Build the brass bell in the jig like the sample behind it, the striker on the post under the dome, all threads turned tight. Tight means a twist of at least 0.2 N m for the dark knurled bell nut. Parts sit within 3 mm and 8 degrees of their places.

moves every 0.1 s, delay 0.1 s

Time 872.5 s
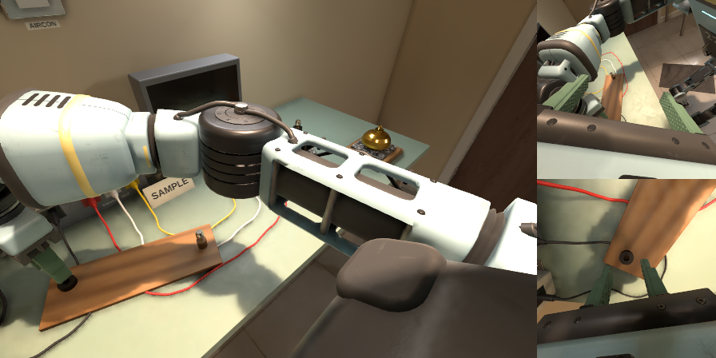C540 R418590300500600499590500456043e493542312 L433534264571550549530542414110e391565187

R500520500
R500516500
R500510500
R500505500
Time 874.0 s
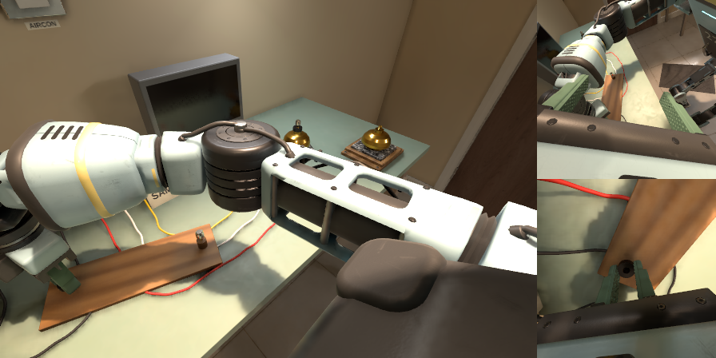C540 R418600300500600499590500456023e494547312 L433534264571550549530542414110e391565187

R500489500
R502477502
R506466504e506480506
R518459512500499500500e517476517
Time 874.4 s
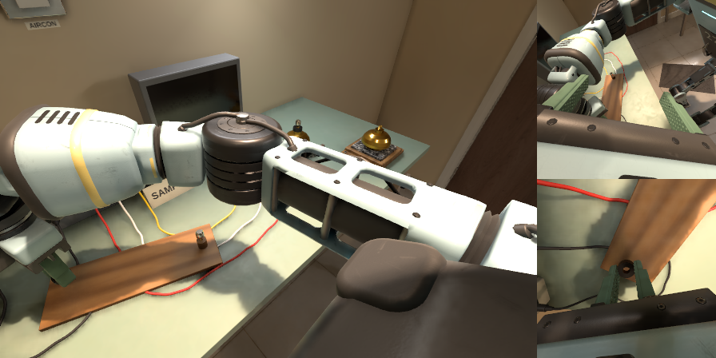C540 R418592300500600499590500456023e494545312 L433534264571550549530541414110e391565187

R532458519500497500500
R544465527500497499500
R550475531500497499500
R553486532499496499500e549497533
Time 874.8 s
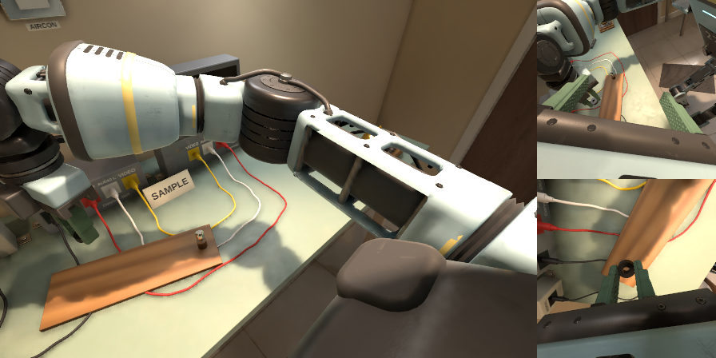C540 R433576309500600500591500459023e505537323 L433534264571550549530542414110e391565187

R554495532499496499500e554500530
R554500533500496499500e553502525
R553500533500496500500
R553501532500496499500
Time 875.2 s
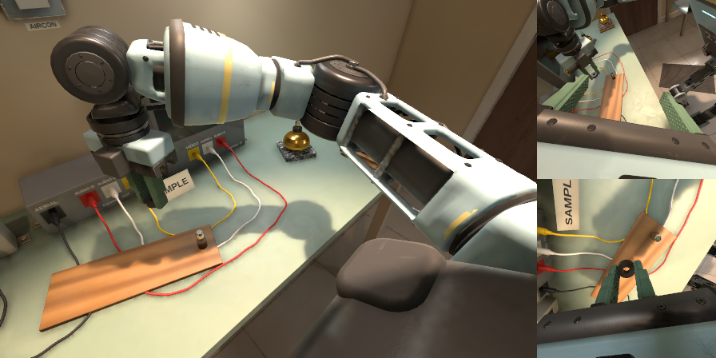C540 R457574323500600500593500464023e528536336 L433534264571550549530542414110e391565187

R554501532500497499500
R553500532500497499500
R553500532500496500500e554500503
R552500532500496500500
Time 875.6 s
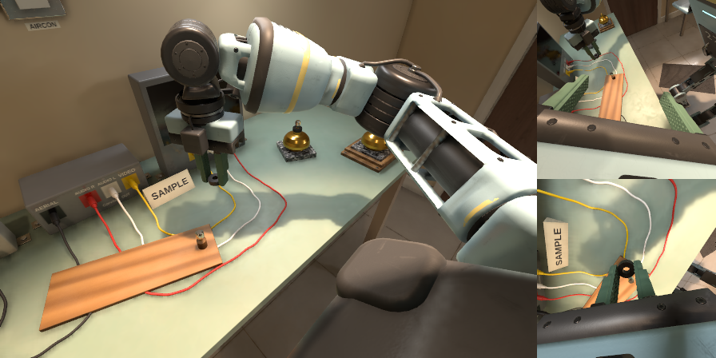C540 R480574337500600500595500469023e551539341 L433534264571550549530541414110e391565187

R552500532500496499500
R553501532499496499500
R552500532500497500500
R553499532500497500500
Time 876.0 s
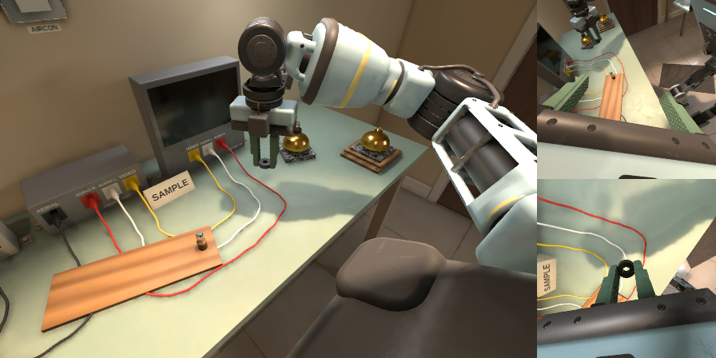C540 R503575352500600499597500475023e574541340 L432535264571550549530541414110e391566187

R553500532500496499500
R551500532500496499500
R551500531500497500500
R552500532500497500500
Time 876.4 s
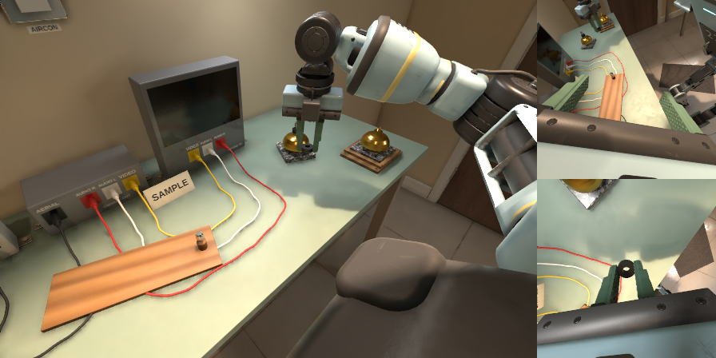C540 R527575366500600499598500481023e591541334 L432535264571550549530542414110e391566187

R552499532501496500500
R552499531501496500500
R553500532500496499500
R552500532500496499500
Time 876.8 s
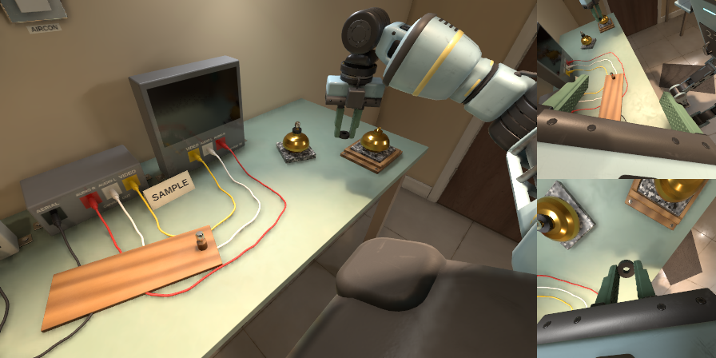C540 R550575380500600499599500486023e602541328 L432535264571550549530542414110e391566187

R551500532501497500500
R547500529501497500500
R542500526500497500500
R527500518500498499500
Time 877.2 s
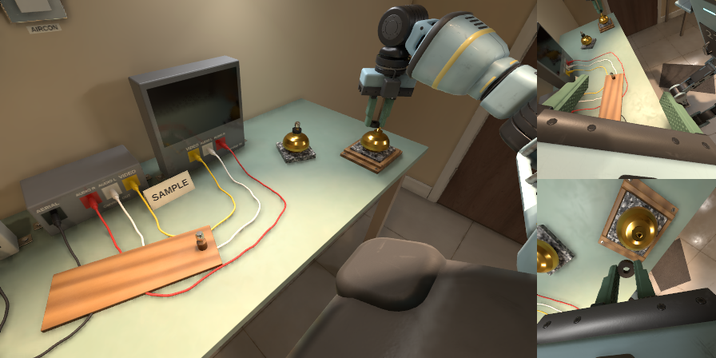C540 R570575391500600499600500490023e605541326 L432535264571550549530542414110e391566187

R513500509
R504499503
hold
R499500500500499500500
